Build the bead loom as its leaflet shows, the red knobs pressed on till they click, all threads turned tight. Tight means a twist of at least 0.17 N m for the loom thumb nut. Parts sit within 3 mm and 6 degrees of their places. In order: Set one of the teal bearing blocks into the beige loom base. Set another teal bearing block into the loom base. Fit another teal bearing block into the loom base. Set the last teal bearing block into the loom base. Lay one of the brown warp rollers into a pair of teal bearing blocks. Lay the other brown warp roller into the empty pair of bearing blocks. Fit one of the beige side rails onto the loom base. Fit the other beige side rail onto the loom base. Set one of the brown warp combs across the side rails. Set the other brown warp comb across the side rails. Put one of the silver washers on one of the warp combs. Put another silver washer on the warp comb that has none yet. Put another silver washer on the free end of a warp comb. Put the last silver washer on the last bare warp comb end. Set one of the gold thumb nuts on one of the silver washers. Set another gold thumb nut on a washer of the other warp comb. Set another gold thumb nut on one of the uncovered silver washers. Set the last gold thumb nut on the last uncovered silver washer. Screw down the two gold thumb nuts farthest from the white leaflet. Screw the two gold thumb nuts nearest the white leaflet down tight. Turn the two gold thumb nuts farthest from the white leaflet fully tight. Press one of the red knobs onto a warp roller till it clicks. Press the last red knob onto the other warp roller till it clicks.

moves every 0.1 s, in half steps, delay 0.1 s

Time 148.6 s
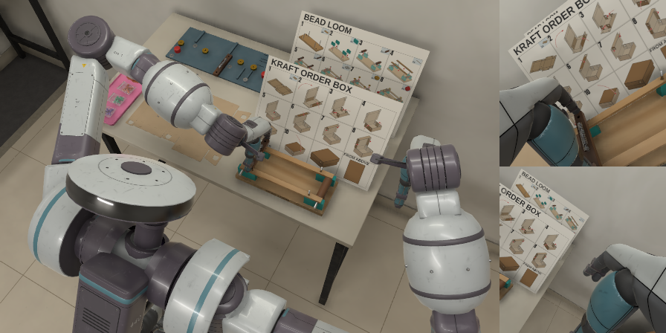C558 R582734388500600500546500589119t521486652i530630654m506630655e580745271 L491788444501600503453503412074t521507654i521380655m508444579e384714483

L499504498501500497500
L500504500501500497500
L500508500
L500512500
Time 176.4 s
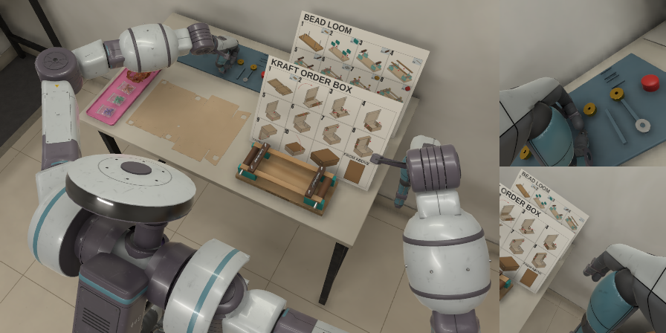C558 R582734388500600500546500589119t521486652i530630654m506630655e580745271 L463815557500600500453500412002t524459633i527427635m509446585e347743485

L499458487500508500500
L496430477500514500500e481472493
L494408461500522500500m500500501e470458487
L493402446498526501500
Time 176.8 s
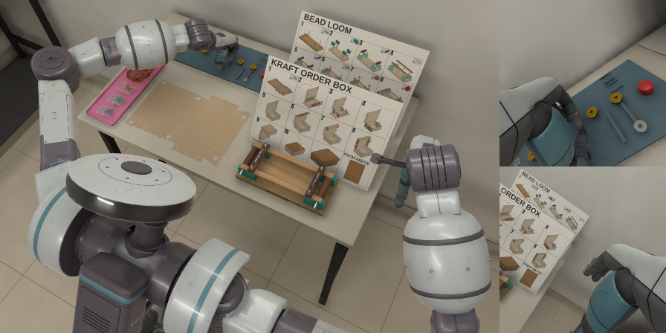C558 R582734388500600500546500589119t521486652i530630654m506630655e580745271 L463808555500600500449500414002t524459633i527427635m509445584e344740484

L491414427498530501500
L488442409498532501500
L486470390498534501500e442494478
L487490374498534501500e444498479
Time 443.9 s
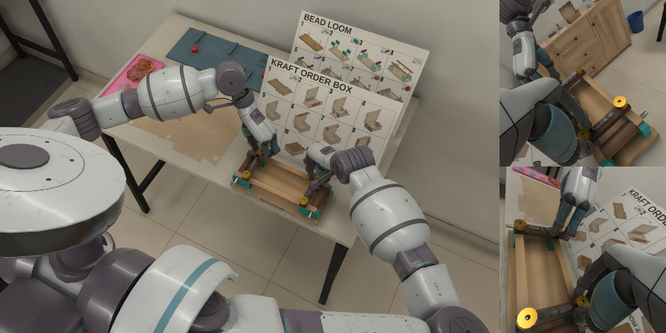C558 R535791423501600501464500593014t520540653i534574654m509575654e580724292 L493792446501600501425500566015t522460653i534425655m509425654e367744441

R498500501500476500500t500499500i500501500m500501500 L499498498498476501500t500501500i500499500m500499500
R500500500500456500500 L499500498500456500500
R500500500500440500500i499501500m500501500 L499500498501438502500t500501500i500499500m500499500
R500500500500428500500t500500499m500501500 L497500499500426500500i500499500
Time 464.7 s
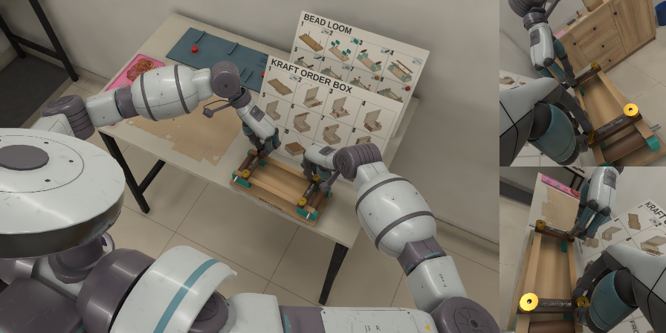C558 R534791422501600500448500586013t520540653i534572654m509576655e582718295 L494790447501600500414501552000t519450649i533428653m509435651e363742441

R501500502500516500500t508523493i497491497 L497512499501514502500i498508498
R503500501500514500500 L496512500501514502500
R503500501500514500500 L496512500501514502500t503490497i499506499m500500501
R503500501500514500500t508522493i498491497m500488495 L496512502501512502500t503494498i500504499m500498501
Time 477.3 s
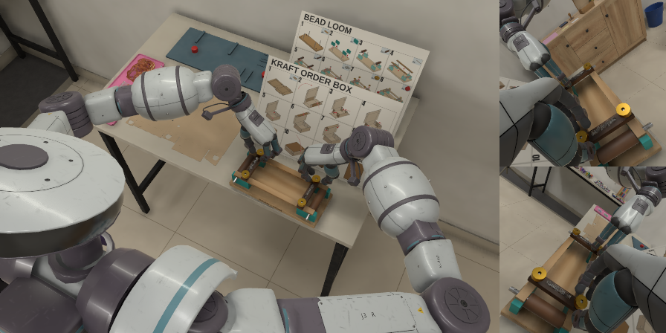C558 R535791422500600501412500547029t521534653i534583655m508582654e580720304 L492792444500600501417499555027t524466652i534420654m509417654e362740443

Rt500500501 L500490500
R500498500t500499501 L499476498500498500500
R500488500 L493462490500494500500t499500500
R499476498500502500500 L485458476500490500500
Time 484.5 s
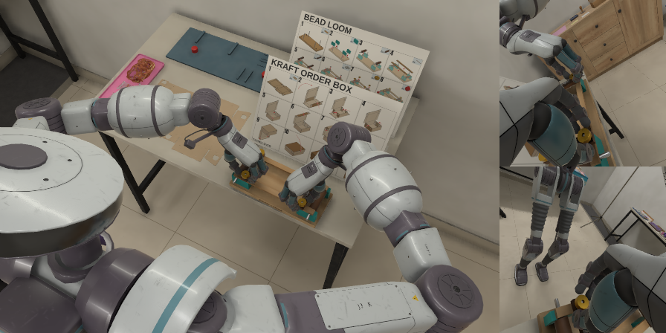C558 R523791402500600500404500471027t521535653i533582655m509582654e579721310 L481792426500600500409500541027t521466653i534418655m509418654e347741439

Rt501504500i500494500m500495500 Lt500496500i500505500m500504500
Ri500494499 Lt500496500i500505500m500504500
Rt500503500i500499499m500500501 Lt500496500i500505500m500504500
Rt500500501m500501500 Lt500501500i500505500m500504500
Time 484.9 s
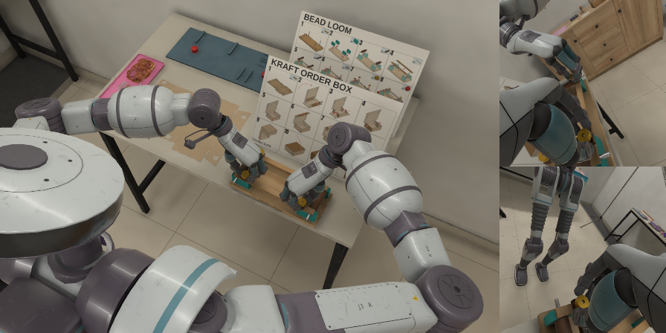C558 R523791402500600500404500471019t522538653i534577655m509578655e579721310 L481792426500600500409500541020t521463653i534423655m509423654e347741439

Rt500506498i500495499m500496498 L500500500t500498499i499502499m500501500
Rt501514496i499491498m500492497 Lt501490497i499505498m500502498
Rt502520493i498488497m499489496 Lt502482495i498507497m499505497
R500498500500508500500 L500500500500508500500t502481494i499509497m499506497
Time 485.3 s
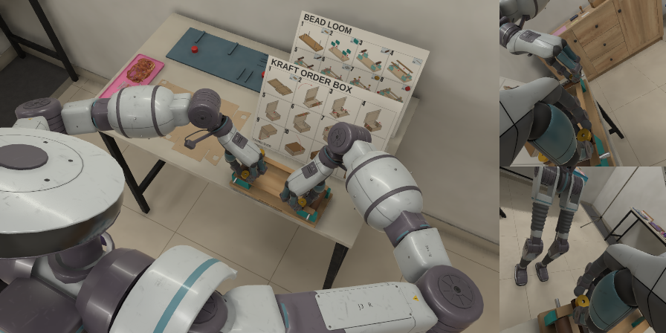C558 R524791402500600500404500471016t522540653i534575654m509577654e579721310 L481792426500600500409500541016t521461652i534424655m509425653e347741439

R498498501500522500500t501513497i499492498m500493498 L500498500500522500500t502485496m500505498
R498498501500534500500m500494498 L500498500500534500500t502488497i499508498m500504499
R498500501500544500500t501514496 L502498499500542500500t502485496i498509497m500505499
R500500500500548500500t502515495e510488451 L502500499500548500500t501486496m500504499
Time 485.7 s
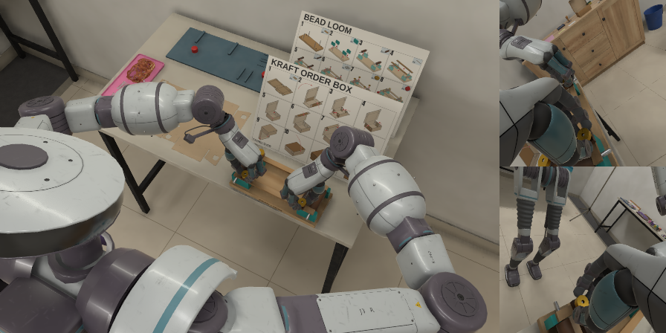C558 R523791402500600500401500488015t521540653i534575654m509576654e579721307 L481792426500600500417500556015t522460652i534424655m509426653e349740440

R499498498502548499500i498492497m500494497 L500500500501550502500t501484495i498510497m500505498
R499500498503548501500t502516495m500493497 L502498499501548502500t502481494i498511496
R500500500501548502500 L500498500499548503500m500506497
R500498500501546502500t502517495 L502498499498546501500t502483495i498510497m500505498e548488513
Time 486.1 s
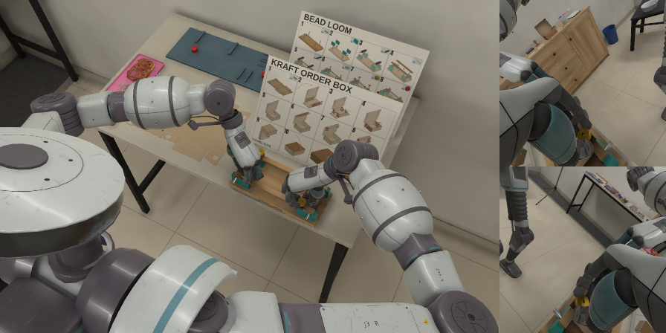C558 R523791402500600500403500522015t521540653i534574654m509576654e581719297 L481792426500600501441499581014t521460653i534424654m509427653e357739442

R500498500502542499500i498492497 L502498499500544500500t502481494i498511497m500506498
R499500498502540499500t502518494i498491497m500492497 L500498500501540502500t502483495i498510497m500504498
R499500498501538502500t502519494 L500500500501538502500t502481494i498512496m500506497
R499498498501530502500t503519494 L500500500501528502500
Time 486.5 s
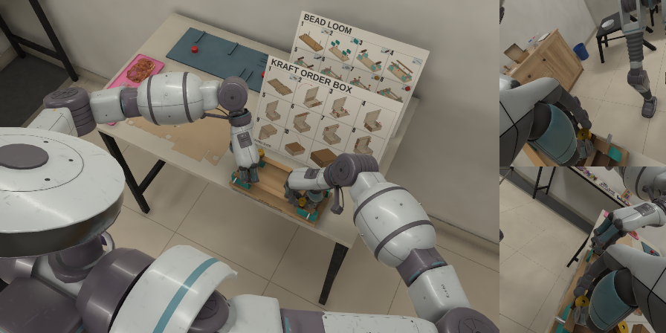C558 R523791402501600500412501547014t521540653i534574654m509576654e582717289 L481792426500600500465500594014t522460653i534424655m509426653e366738444

Rt503520494i498491497m499491496e503488489 L500498500500516500500t501483495i498511496m500505498
R500500500502500499500t502510497i499495498m500495498 L500498500500500500500t500491498i499506498m500502499
R500498500500488500500t500499500i500499500m500499500 L500500500500488500500t499500500i499500500m499500500
R500500500500470500500i500501500m500501500 L500500500501470502500t500500499i500499500m500499500
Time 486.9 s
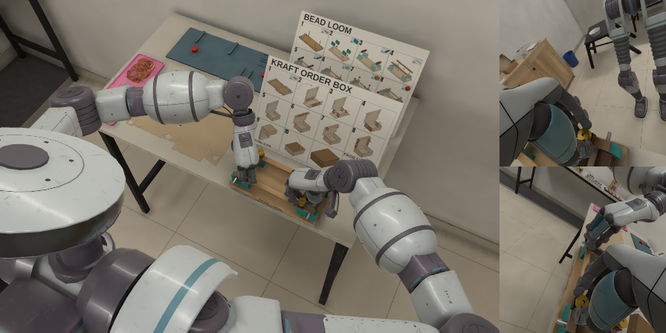C558 R523791402500600500418500557015t521540653i534574654m509576654e583715286 L482792426500600500476500597015t522460653i534424655m509426653e369737444

R500500500500450500500 L500500500501452502500t500501500
R500500500500434500500t500500499i500501500m500501500 L498500501500434500500i500499500m500499500e432506491
R499500503499422498500t500499500m500501500 L496500500499422498500t501500500i500499500m500499500
R499500503499416498500t500496500i500504500m500504500 L496500500499414498500t501503500i500496500m500496500
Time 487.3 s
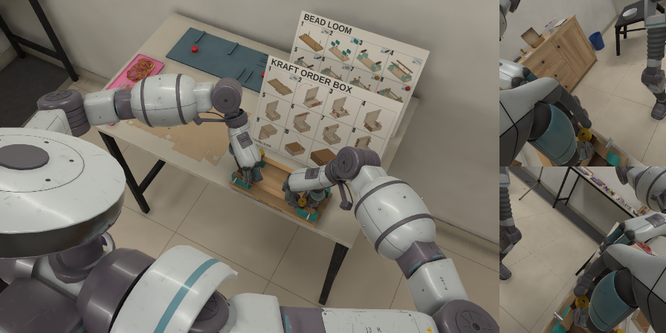C558 R523791402500600501403499524019t521538652i535576654m509578655e582718293 L482792426499600501442499582019t521462653i534422655m509424654e361738443

R499498503499414498500e485510592 L497502499499414498500
R501500502497432499500m500502500 L499500498501432497500t500502500i500498500
R501498502497462499500i499502500m500501500 L499498498501464497500m500498500
Lm500498501
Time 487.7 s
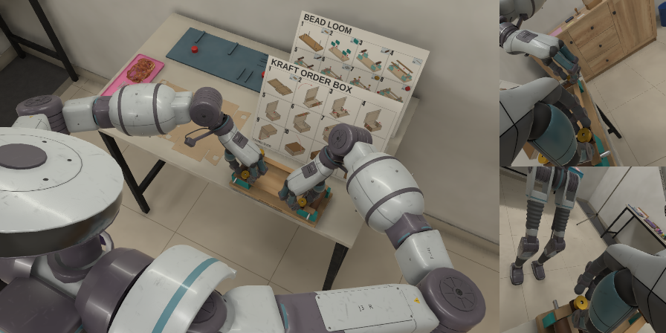C558 R523791403500600501404500472026t521534653i534580654m509581655e579720309 L481792426499600500409499542025t522465653i534418655m509421654e348740440

L502500499t500501500
Ri500501500
Lm500499500
Rt500501501i500499500m500498500 Lt500499501i499503500m500502500
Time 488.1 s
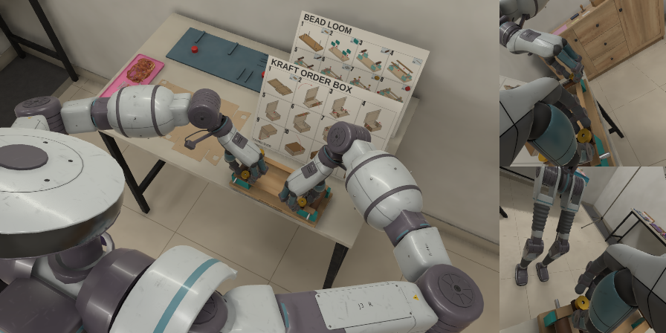C558 R523791402500600500405500470027t521534653i534581654m509582655e579721311 L481792426499600500409499541026t522465653i534418655m509419654e346740439

Rt500504501i500496500m500495500 Lt500496501i499506500m500505500
Rm500495500 Lt500495500i500506500
Rt500506500i500496500m500495500 Lt500494500i500506500m500505500
Rt500503500i500496500m500496500 Lt500496499i500503499m500501500
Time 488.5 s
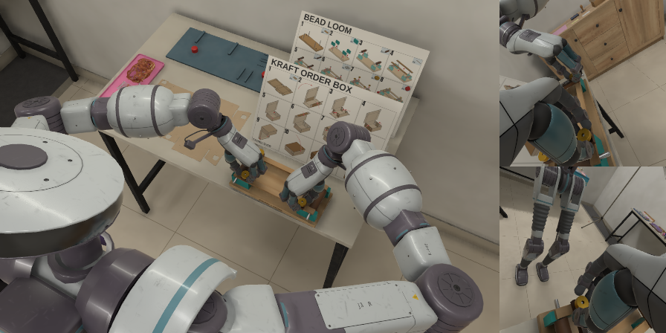C558 R523791402500600500405500470020t521537654i534578654m509577655e579721311 L481792426500600500409500541019t522462654i534423655m509423654e346740439

Rt501502499i500501500m500499499 Lt500491497i499505498m500502498
Rt501510497i499498499m500496498 Lt501486495i499507497m500504497
Rt502518494i499494497m499492496 Lt501485495i498508497m500505497
R500500500500502500500t502523492i499491497m499489495 L500498500500502500500t501485496i498509497m500506498
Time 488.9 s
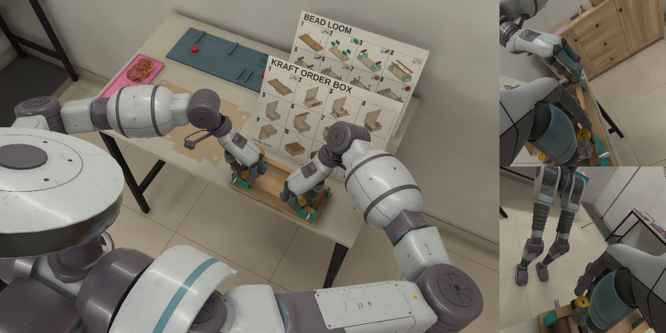C558 R523791403500600500405500470017t521539653i533576654m509576654e579721311 L481792426499600500409499541015t522460653i534424655m509425653e346740439

R500500500500514500500 L502498499500514500500
R502498499500530500500t502521493 L504498498500528500500
R502498499500540500500t502518495i498493498m500491497 L504498498500540500500
R501498497500546500500t502515496i498494498m500493497 L504498498500546500500t502483495i499509497
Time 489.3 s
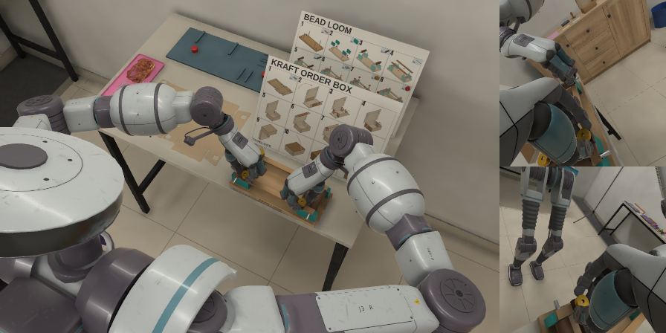C558 R524791403500600500401500483014t521541653i534576654m509575654e579720308 L481792426499600500415500552015t521461653i533424654m509425653e348740440

R501500497500548500500t502513496e511488449 L502498499500550500500t502480494i499510497m499506498
R501500497503550501500 L502498499500550500500t502478493i498511497m499508497
R500498500503548501500t502516495i499493498m500492497 L502498499500548500500
R500498500500548500500t502519494i499492498m500491497 L502498499500548500500i498512496e548488513
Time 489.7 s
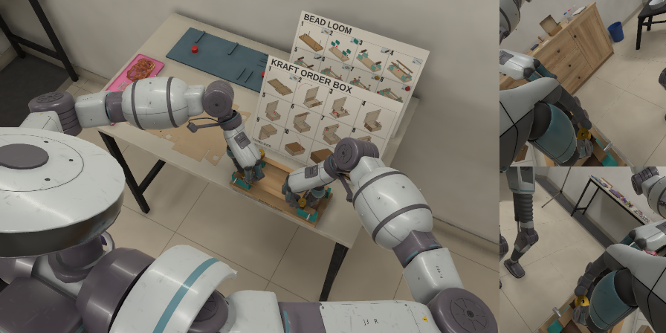C558 R524791402500600500402500517015t521540653i533576654m509575654e581719299 L481792426500600500437500578014t521460653i534424655m509425654e356739442

R499500498500544500500t501517495i499493498m500492497 L502498499500546500500
R499500498501542502500t501514496i499494498m499493497 L502498499501544502500
R499498498503540501500 L502498499501540502500
R500500500503534501500 L502498499501536502500
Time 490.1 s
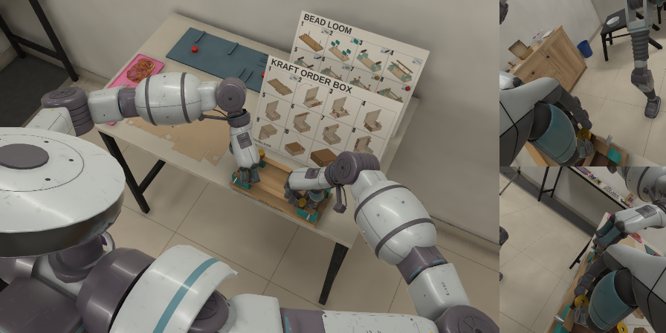C558 R524791402500600499412500547015t521540653i534576654m509575654e582717290 L482792426500600501464499593014t521460653i534425655m509426654e364737444

R500500500502522499500 L502498499500522500500
R500498500500508500500t501511497i499496499m500495498 Lt501484495i498509497m500505498
R500500500500494500500t500504499i500498499m500498499 L500500500500494500500t499494498i499503499m500502499
R498500501500482500500t500499500i500501500m500501500e501498515 L500500500500486500500t499500500i500499500m500499500
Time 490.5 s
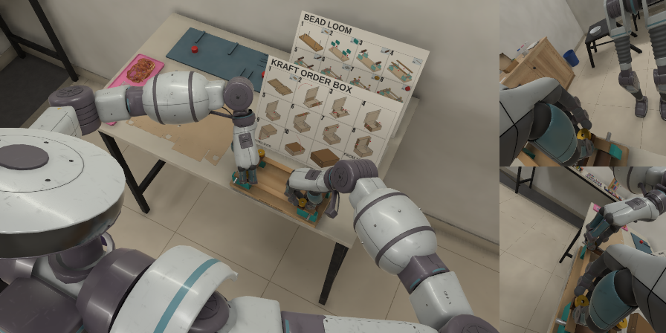C558 R524791402500600500418500558015t521540653i534576654m508575654e582716286 L482792426500600501476499597015t523460653i534424655m509426654e369737445

R498500501500478500500 L500498500498480501500t499500500
R500498500500478500500i500501500m500501500 L500498500498478501500t500501500m500499500
R500500500500478500500t500500499i500501500m500501500 L498500501500476500500i500499500m500499500
R500500500500476500500t500497500i500503500m500503500 L498500501500478500500t500502500i500497500m500497500
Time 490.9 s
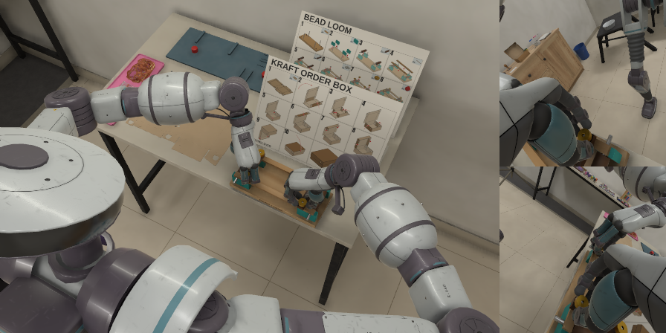C558 R524791402500600500411500545019t521538653i534578654m508577654e582716289 L482792426499600500462500593019t522463653i534423655m509424654e366737444

R500500500500476500500i500503500m500504500 L498500501500478500500t500504500i500494500m500495500
R501500502500474500500t500497500i500502500 L500500500500474500500t500503500i500496500m500495500e471498497
R501500502499454498500 L499500498500452500500
R501500502499430498500t500499500 L498500501500430500500i499500500
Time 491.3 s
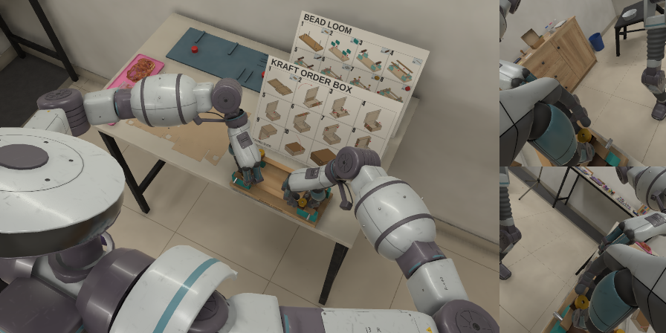C558 R524791402500600501404500527026t521535653i534580654m508581654e582718293 L482792426499600500446499584027t522466653i534418655m509419654e361738443

R497500504500416500500i500501500m501501500e488514588 L497502499499416498500
R497500504497420499500 L497502499501420497500i500501500
R499498503497448499500 L497500499501448497500
R500500500497478499500 L499498498
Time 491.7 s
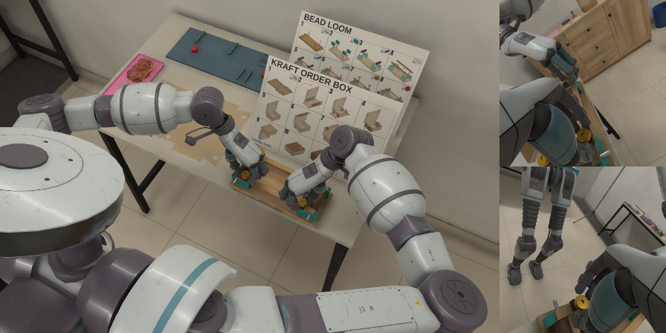C558 R524791403500600501402500479027t521534653i534581654m509582654e580720307 L481792426499600500412499548027t522466653i533418655m509418654e349739440

hold
L502500499500500500500
hold
Rt500501500m500499500 Lt500498500i500503500m500501501
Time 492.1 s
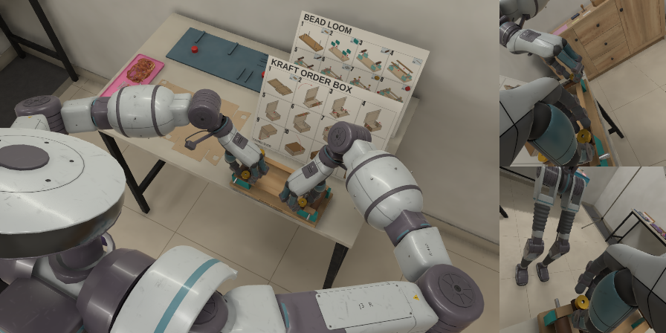C558 R524791402500600500405500470027t521534653i534581654m509582654e579721311 L482792426499600500408499540027t522466653i534418655m509418654e347740440

R500500500t500505500i500497500m500495500 Lt500495500i500506500m500504501
Ri500493500 Lt500495500i500506500m500505500
Rt500504500i500497501m500495500 Lt500495500i500505500m500506500
Rt500501500i500497500m500499500 Lt500497499i499503499m500502499
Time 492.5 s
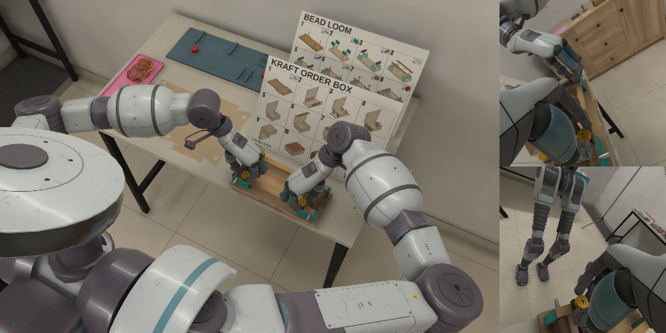C558 R524791403500600500405500470020t521538653i534578654m509578654e579721311 L481792426499600500408500540020t522462654i534423655m509421655e347740440

Rt501503499i499499499m500498499 Lt501490497i499506498m500503498
Rt501511497i499496499m499495498 Lt501483495i498509497m500506497
Rt502518495i499493498m499491497 Lt502481494i498510496m500507497
R500500500500502500500i499492498m499492497 L502500499500502500500t502484495i498510497m500506498
R501500497500514500500t502518494i499491497m500491496 L502500499500514500500
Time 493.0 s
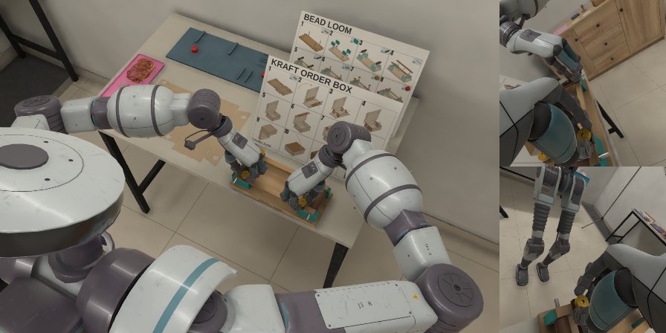C558 R524791403500600500405500470017t521540653i534576654m509576654e579721311 L481792426499600500408499540015t521460653i534424655m509425654e346740440

R503500496500530500500t502518494i498491497 L504498498500528500500t502482495i498511497m499506498
R503500496500542500500t503520494i498490497m500491497 L504498498500540500500t502483495i498510497
R503500496500546500500m499490496e511488451 L504498498500548500500t501482495i498511497
R501500497500548500500 L504498498500550500500t502479493i498512496
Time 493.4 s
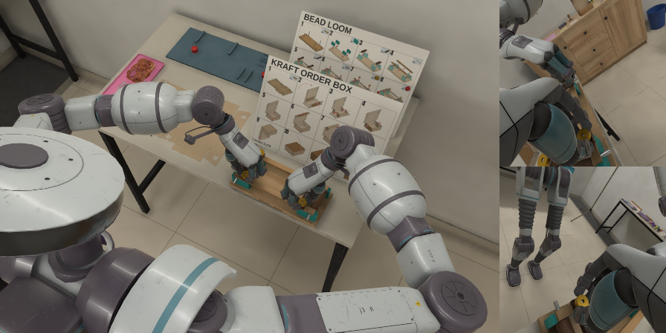C558 R524791403500600500401500487014t521541653i534576654m509575654e580720306 L481792426499600500416500555014t522460653i534425655m508426653e350739441

R501500497500550500500t503520493 L504500498500550500500t502478493m500506498
R501500497503550501500 L504500498500548500500e548488513
R501500497503548501500 L502498499500548500500
R501500497501546502500 L502498499501546502500
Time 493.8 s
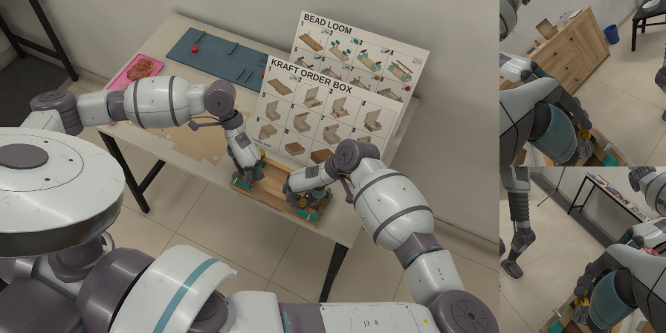C558 R524791402500600499401501517014t521541653i534576654m508574654e581718296 L482792426500600500437500578014t522460653i534425655m508427654e358738443

R499500498500544500500 L502500499501544502500
R500498500502540499500 L502498499501540502500
R499498498502536499500 L502498499500536500500
R500500500501522502500 L502498499500522500500
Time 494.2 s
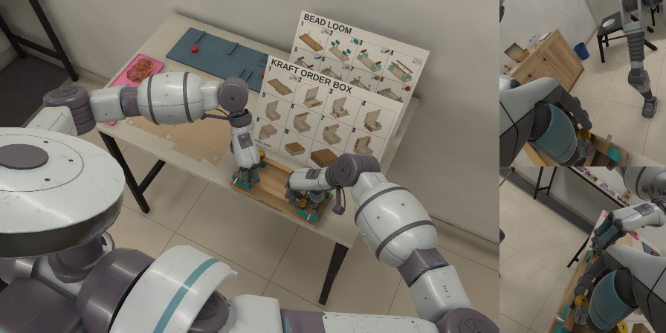C558 R524791402501600500413501550014t521541653i534576654m508574654e582716288 L482792426500600500467500595014t522460653i534425655m508426654e367736445

Rt502515496i498492498m500494498 Lt500484495i498509497m500504498
R498500501500494500500t501505499i499497499m500498499 L500500500501494502500t500495498i499503499m500501499
R498500501502480499500t500499500i500501500m500501500e501498515 L500500500501482502500t499500500i500500499m500499500
R500500500502460499500 L500500500500460500500t500501500i500500499
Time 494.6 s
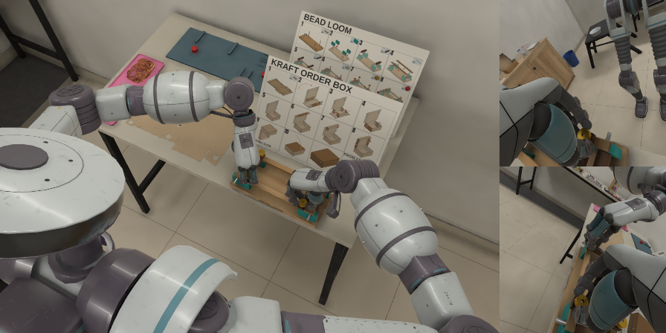C558 R524791402500600500418500557015t521540653i534576655m508574654e582716286 L482792426500600500475499597015t523460653i534424655m508426654e369736445

R500500500500442500500i500501500m500501500 L500500500500442500500i500499500m500499500e440504493
R498500501499428498500t500499500m500501500 L498500501500426500500t500500499m500499500
R501500502499418498500t500497500i500503500m500503500 L498500501500418500500t500502500i500498500m500497500
R501500502499414498500t499496500i500504500m500504500 L497502499499414498500t500505500i499494500m500495500
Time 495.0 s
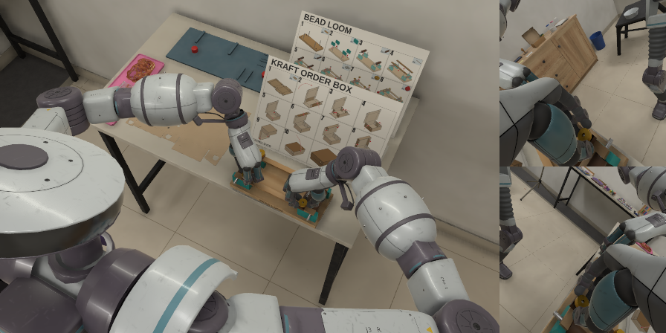C558 R524791402500600501405500530018t521539653i534578655m508576654e582718295 L482792426499600501448499585018t522462653i534422655m508425654e360737444

R501500502497418499500t500498500e487508586 L497500499501420497500i499495500m501495500
R499498503497448499500i500501500 L497500499501448497500t500502500i500498500
R501500502497478499500t500499500m501501500
Rm501501500 L502500499499496498500
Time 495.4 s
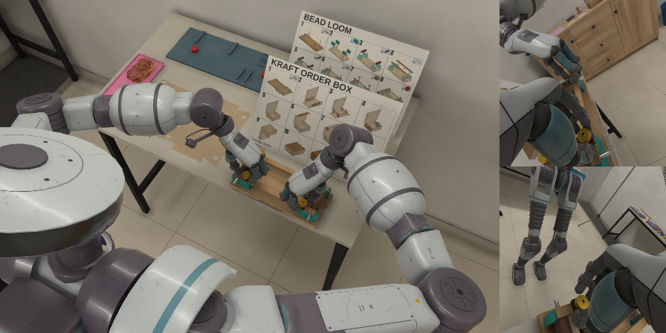C558 R524791402500600501404500473025t521535653i534582655m508580654e579720309 L482792426498600500410499544028t522467653i533417655m509419654e347739440

hold
Rt500501500i500498500m500499500 L500500500t499498500i500503499m500501500
Rt500504500i500495500m500496500 Lt499495500i500506499m500504500
Ri500495500m500496500 Li500505500
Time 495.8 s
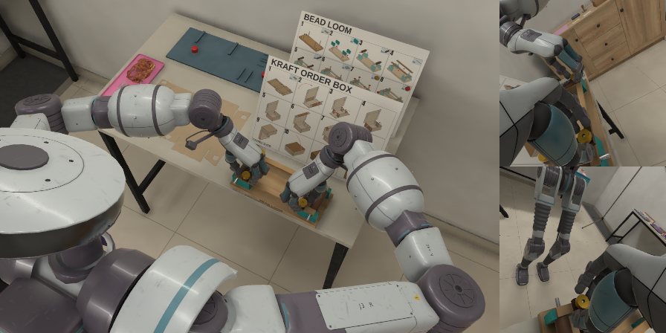C558 R524791402500600501405500469026t521535653i534581655m509581654e579720310 L482792426499600500408500540028t522466653i534418655m509419654e347739440

Rt500504500i500495500m500496500 Lt500496500i500504500m500504500
R500500500t500503500i499500500m500495500 Lt500496500i500504500m500504500
Ri499497499m500499499 Lt501500500i499500500m500499500
Rt501510497i499493498m500496498 Lt501492498i499503499m500502499
Rt502515495i499491497m500494497 Lt502483495i498507498m499506498
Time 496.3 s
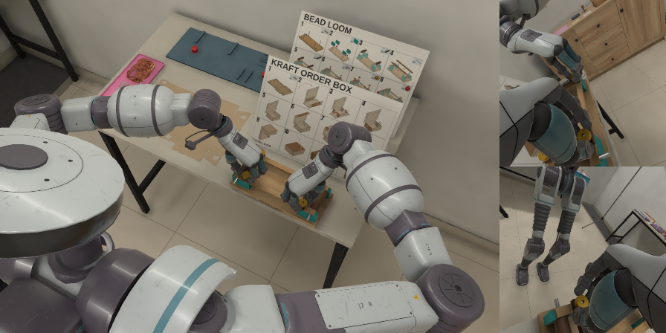C558 R524791402500600500405500470018t521539653i534577655m509577655e579720310 L482792426500600500408500540018t521462654i534423655m509424654e347739440

R500500500500504500500t502514496 L500500500500502500500t502478493i498510497m499509497
R502500499500516500500i498491497m499493497 L502500499500514500500t502480493
R503498496500528500500 L502500499502530499500t502479493i499512496m500508496
R503498496500540500500t501514496 L504500498500542500500
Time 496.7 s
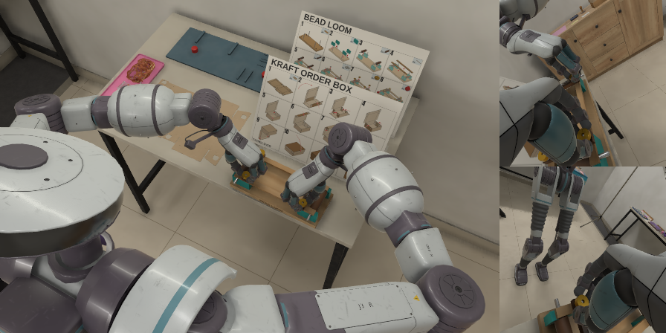C558 R524791402500600500403500474015t522540653i534576654m509576654e579720309 L482792426500600500410500543014t521459653i533424655m508426654e347739440

R504500498500546500500t502516495m500492497 L504500498500546500500
R502500499500550500500t502518494i499490497m500491497 L502498499500548500500m500508497
R502498499501550502500t503520494i498489497e509486448 L502498499501550502500e546488514
R501498497503548501500m500490496 L500498500501550502500t502482494i497510497m500507498
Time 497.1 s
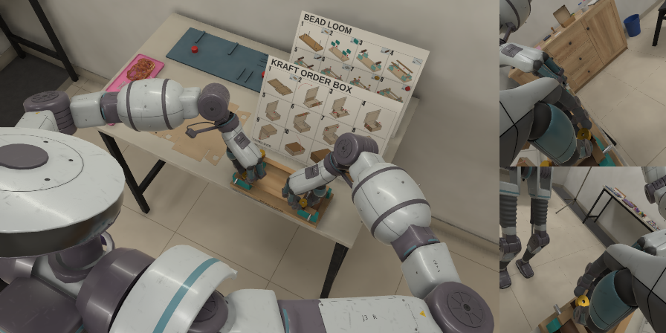C558 R524791402501600499400501504015t521541652i534575654m509576654e581719300 L482792426500600500427500569014t521459653i535424654m509426653e354738442

R502500499502548499500 L500498500501548502500t502479493i497511497m499508497
R499500498500546500500 L500500500500544500500t501482494i498510497m499507497
R499498498501542502500 L500500500500542500500t501485495m500506497
R500500500503540501500 L500500500501540502500t501486496i499509497m500505498
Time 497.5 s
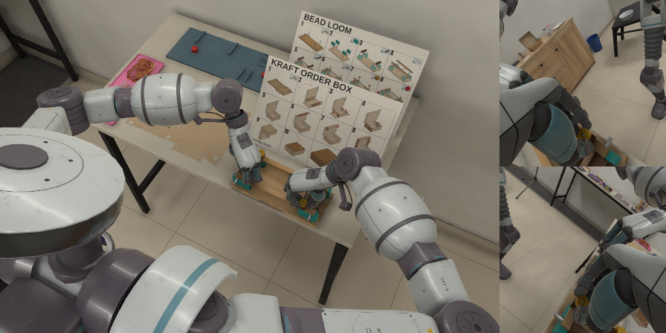C558 R524791402500600499407501537014t521541653i534575655m509576654e582717291 L482792426500600501454500589014t521459653i534424655m508426654e363736444

R502500499502536499500 L502498499501536502500i498509497
R502500499500522500500t502518494i498490496m499491496 L500498500501522502500
Rt501514495i499492497m499493497 Lt501489497i499506498m500504498
R500500500500494500500t500505499i500497499m500497499 L498500501501494502500t500496499i500502499m500501499e496494505
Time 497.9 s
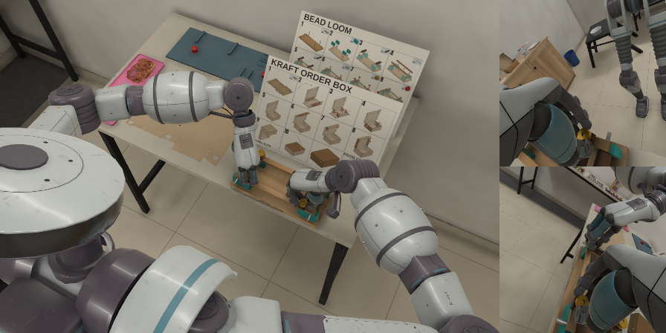C558 R524791401500600500418500558014t521541653i534575655m509576654e582715285 L482792426500600500477500597014t521460653i534424655m508426654e370736445

R500498500502480499500t500499500i500500501m501500500e501498515 L498500501500480500500t500501500i501500500m500499500e481496503
R500500500502460499500i499501500m501501500 L498500501500460500500
R501500502500442500500t500499500i499501500 L498500501500442500500t500501500i500499500
R500502500500428500500m500501500 L498500501500426500500t500501500m500499500
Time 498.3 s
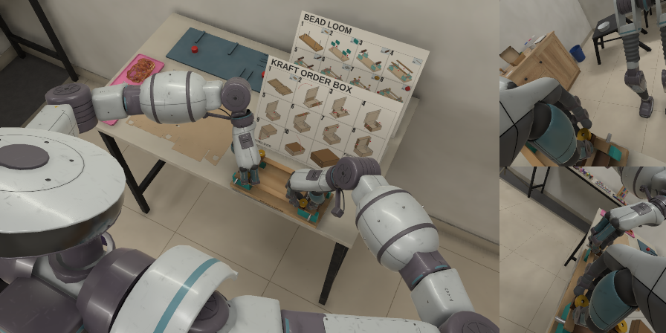C558 R524791401500600501411500546018t521539653i534577655m509578655e583715288 L482792426500600501464499593017t521461653i535423655m508424654e366735445

R501500502499418498500t500497500i500502500m500503500 L498500501499418498500t500503500i499497500m500497500
R501500502499414498500t500496500i500504500m500504500e489512590 L497500499499414498500t500504500i499496500m500496500
R499498503497418499500t500497500i500504499m500504499 L497500499499418498500t500502500
R499498503497448499500m500501500 L500498500499446498500t500501500
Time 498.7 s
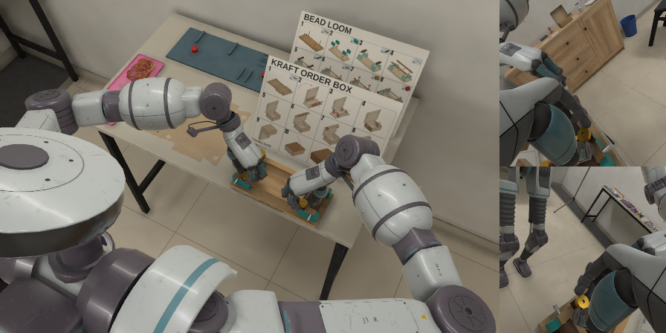C558 R525791402500600502400500500022t521537653i534579655m509580654e581719302 L482792426499600500426499567022t521463653i534420655m508422654e352737442

Ri500501500 Lm500499500
Rt500499500 L501500497501496497500t500501500
R502502499499500498500 L501500497m501499500
hold
